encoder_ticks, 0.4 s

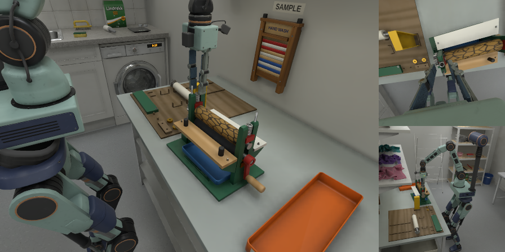R joints 7 20 -7 112 3 48 -21, 457 -93 248, 0 0 -100, 10 -100 0, 38. Torso joints 396. Base. Camera 121 -639 519, 41 72 -56, 88 -48 1
2126,2277,1973,3324,2085,2594,1811,38,396,0,0,2048

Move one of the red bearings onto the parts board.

2130,2318,1978,3342,2092,2535,1806,38,396,0,0,2048
